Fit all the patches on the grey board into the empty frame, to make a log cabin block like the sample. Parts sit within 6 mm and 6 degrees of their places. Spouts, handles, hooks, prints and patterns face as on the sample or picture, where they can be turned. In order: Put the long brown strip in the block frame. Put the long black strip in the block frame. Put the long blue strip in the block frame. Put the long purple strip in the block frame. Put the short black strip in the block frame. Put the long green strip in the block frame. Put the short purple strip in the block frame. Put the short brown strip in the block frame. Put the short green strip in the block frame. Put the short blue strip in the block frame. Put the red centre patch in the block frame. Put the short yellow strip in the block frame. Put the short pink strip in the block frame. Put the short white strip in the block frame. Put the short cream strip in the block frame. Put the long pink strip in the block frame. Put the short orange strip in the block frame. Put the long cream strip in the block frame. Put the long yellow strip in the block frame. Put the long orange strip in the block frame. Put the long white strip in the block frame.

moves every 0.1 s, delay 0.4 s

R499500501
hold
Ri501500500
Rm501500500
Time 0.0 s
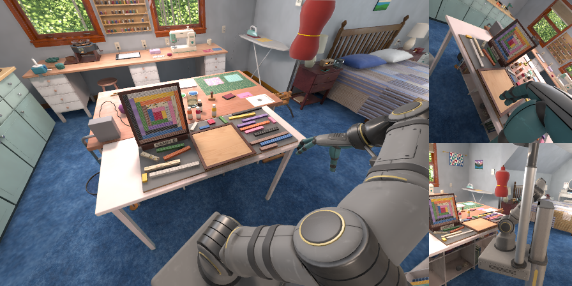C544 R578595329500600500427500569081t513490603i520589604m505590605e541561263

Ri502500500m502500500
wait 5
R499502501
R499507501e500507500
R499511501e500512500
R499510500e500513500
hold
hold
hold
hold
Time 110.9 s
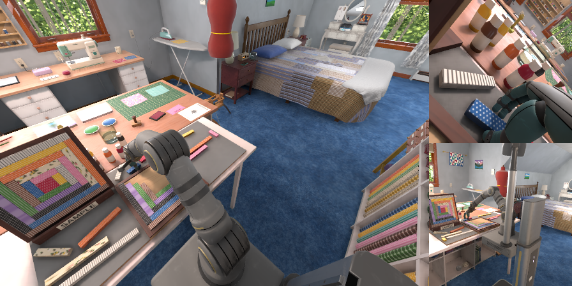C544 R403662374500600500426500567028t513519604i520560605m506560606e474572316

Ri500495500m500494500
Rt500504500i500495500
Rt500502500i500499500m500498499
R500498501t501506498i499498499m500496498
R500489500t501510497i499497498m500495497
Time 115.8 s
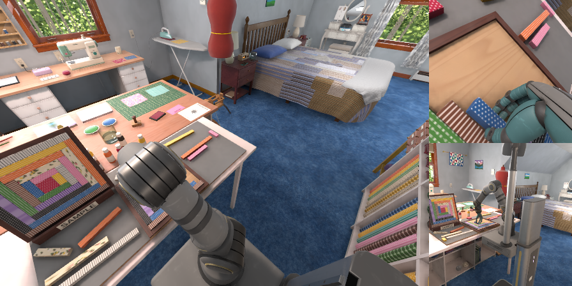C544 R437659343471591471564541565018t512524604i520554605m505555606e476558290

Rt500498500i500503500m500503500
Rt500497500i500503500m500503500
Rt500492500i500509500m500510500
Rt500487500i500516499m500517499
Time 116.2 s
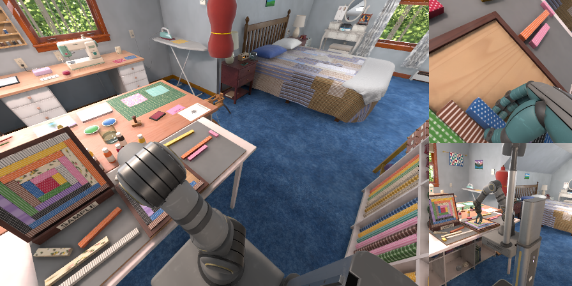C544 R437659343472591471564541565021t512522604i520555606m505556606e476558290

Rt500488500i500520499m500520498
Ri500520499m500518498
Ri500517499m500515499
Ri500516499
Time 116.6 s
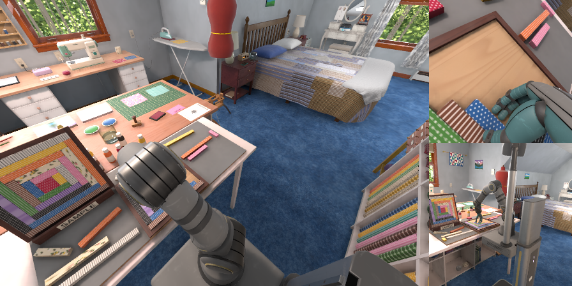C544 R437659343471591471564541565031t512517605i520559605m505561606e476558290

Ri501515499
Ri501515499m501507501
R502499502m501506502
R502488502
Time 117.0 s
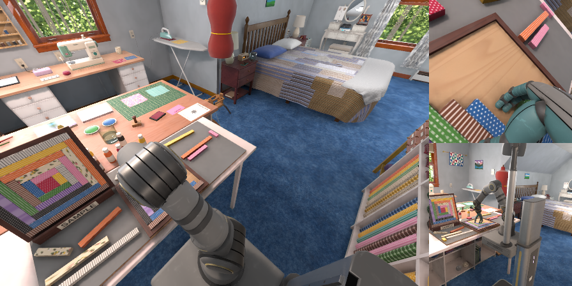C544 R436658343471592472564540566053t512507605i519570604m505575603e477558290

R499482505500500499500i501512499m500504502
R495482509502498498500i501499500m500496501
R489487517504496496500i500490501m500492500
R483491527506494494500i500489501m500493500
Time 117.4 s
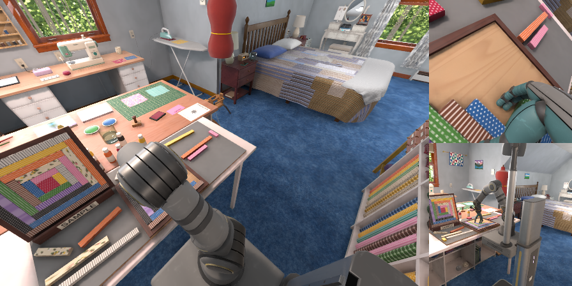C544 R437657343472592471564540566061t512507604i520581604m506580605e478557290

R477494536507493494500m500496500
R473495542508493494500
R471497545508493494500
R471498546509492494500
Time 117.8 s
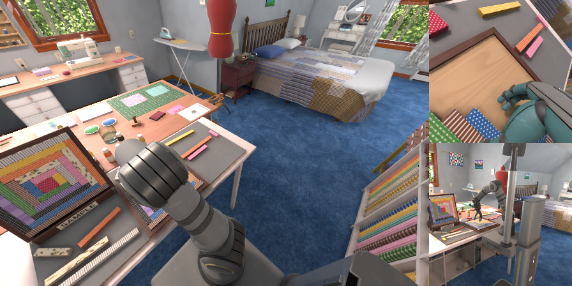C544 R433651348477594474563534570056t512507604i520576605m506574605e475558290

R470500546509492494500
R471501547510492494500
R472503545510492494500
R474504542510492495500
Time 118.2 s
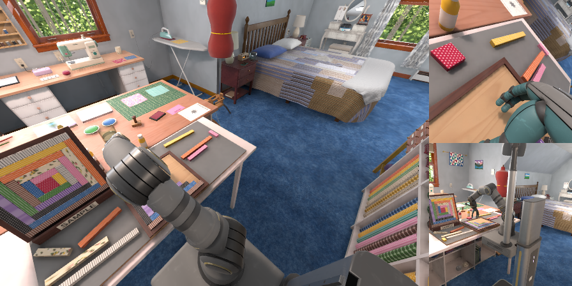C544 R424650364487598482558522578054t512507604i520573605m506573605e465568296

R478508534509493496500
R483514526508494497500
R490514516505496498500
R495509508503498499500
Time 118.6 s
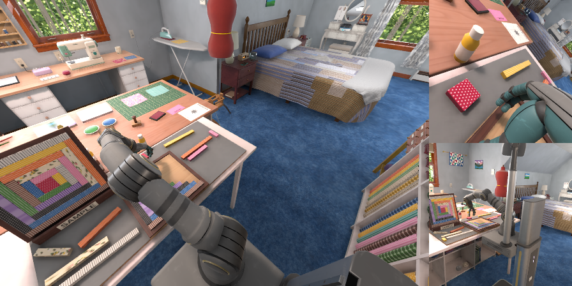C544 R414651381496600493551508585054t512507604i520573605m506573605e456583304

R499503503
hold
hold
R497506502
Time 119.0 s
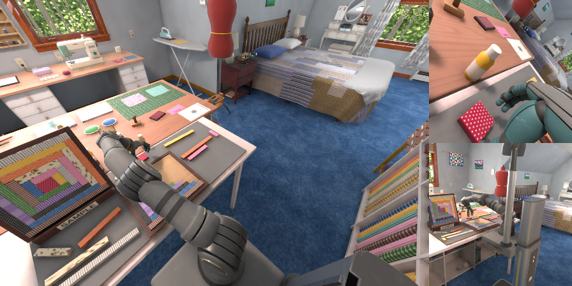C544 R409655388500600499546500589054t512507604i520573605m506573605e454592309

R495511504
R495515504
R498514502500499501500
R500511501
R501507500
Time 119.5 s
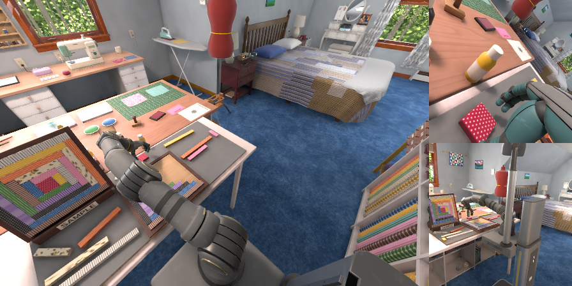C544 R408657388500600500546500589054t512507604i520573605m506573605e453595310

R500504500
hold
hold
R501499501
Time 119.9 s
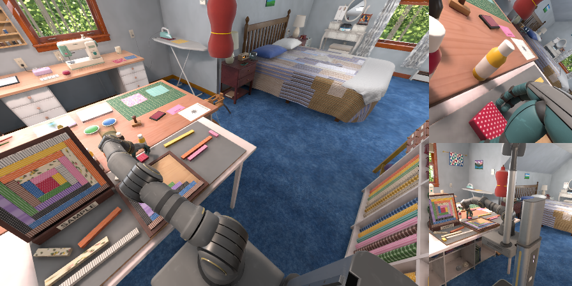C544 R407661389499600500546500589054t512507604i520573605m506573605e453597310

hold
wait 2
R501500500t501504500i500493501m500495500
R501501500
Rt500504500m500495500
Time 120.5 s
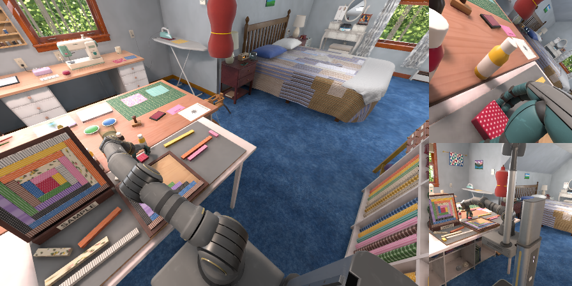C544 R407662389499600500546500589054t512507604i520573605m506573605e453598310

Rt500504500i500495500m500495500
Rt500499500i500499500m500498500
Rt500504500i499498500
Rt501508499i499496499m500498499
R500498500t501512499i499494499m500496499
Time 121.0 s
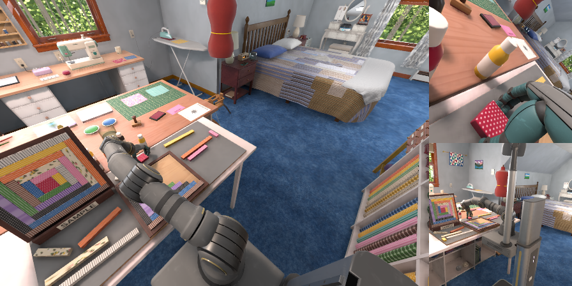C544 R407662389499600500546500589045t513510604i520567606m506568605e453597310

R500488500t501510499
R501477500t501511499i500492499m500495499
R504471498499496500500
R507473494498491500500
R511481488497485501500
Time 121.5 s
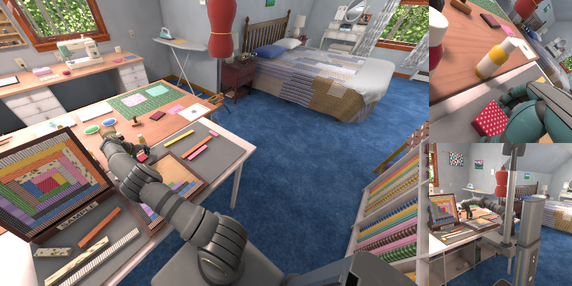C544 R407662389499600500546500589041t513512604i520566605m506565605e453597310

R516489484497481501500
R520494480496478501500
R522496477496478501500
R523497475495478501500
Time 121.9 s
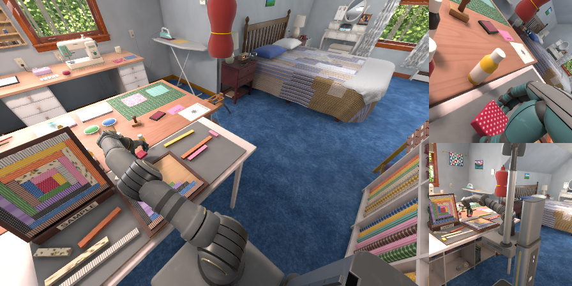C544 R409653388499600499539501592041t512512604i521566605m506565605e455587307

R523498475495478500500
R523498475495477500500
R523499476495477499500
R523499476495478499500
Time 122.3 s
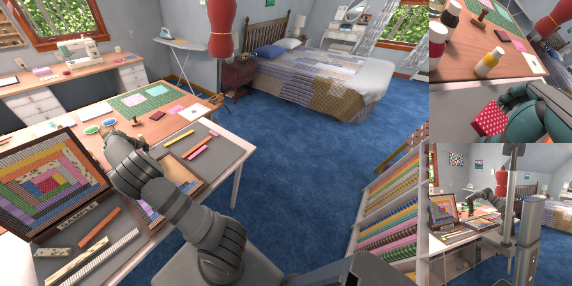C544 R416650380499600494514506599041t512512604i521566605m506565605e464571300

R523500476496478499500
R523501476496478499500
R523502476496478498500
R522502476495478498500
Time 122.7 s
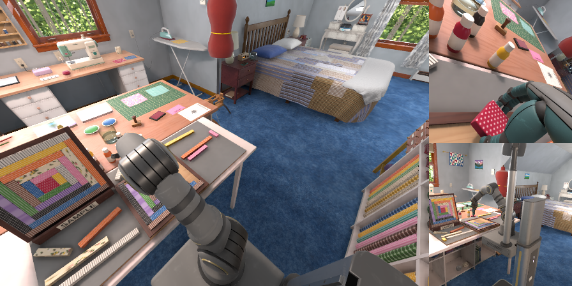C544 R424650371502599488485512598041t512512604i521566605m506564605e475561298

R521503476495478498500
R520503477496477498500
R518504479496478497500
R514504484497481497500
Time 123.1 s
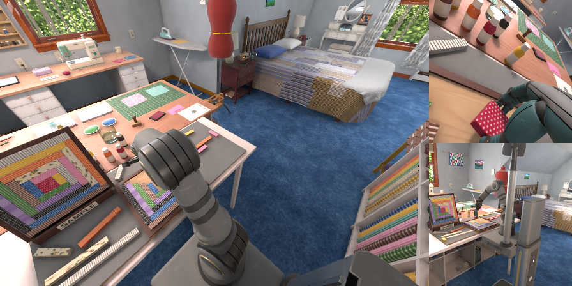C544 R432650362507599485459517589041t512512604i521566605m506564605e486555297

R510505489497485498500
R506504494498491499500
hold
hold
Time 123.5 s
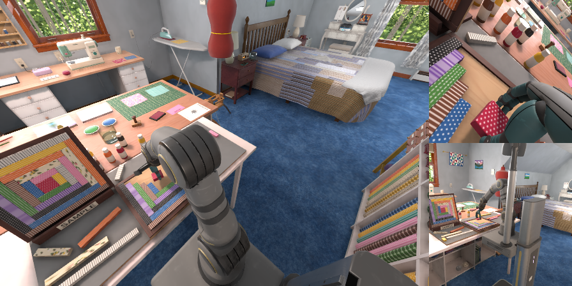C544 R440652353514598483436522574041t512512604i521566605m506564605e493553296

hold
R500508501500495500500
R500516501500491501500t502512498i499493499m499496499
R501517499
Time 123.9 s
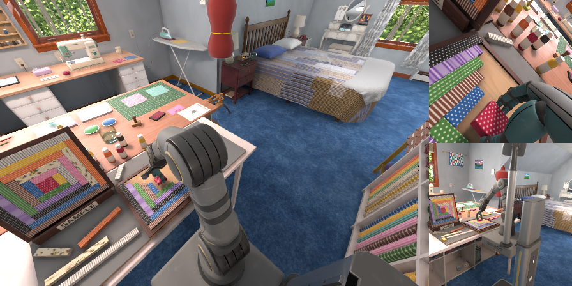C544 R442653351517597483429524566041t512512604i521566605m506564605e494553296

R502511496500496501500
R500505492
R498502491
R498501494
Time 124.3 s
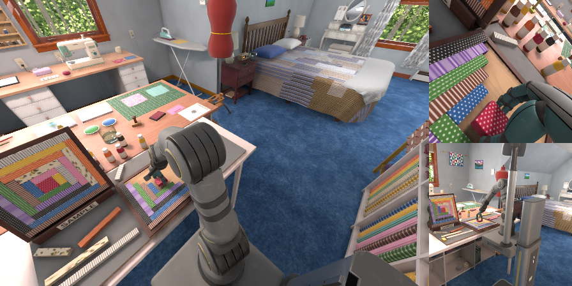C544 R442657351518597484424524561041t513512604i520566605m505564605e493554299

R499500497
hold
hold
hold
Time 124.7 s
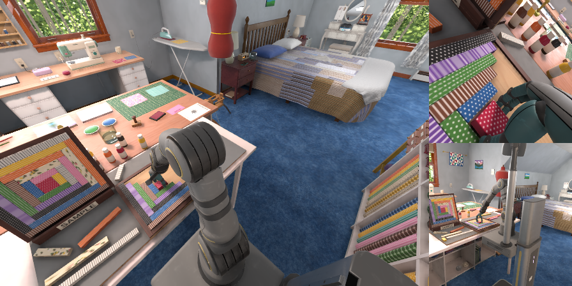C544 R442659348518597485423523560041t513512604i520566605m505565605e493554299

hold
Rt502508499i499494499m500497499
Rt501503500i500498500m500499500
Rt500499500i500501500m500501500
Rt500499500i500501500m500501500
Rt500498500i500502500m500502500
R500500501t500498500i500502500m500503500
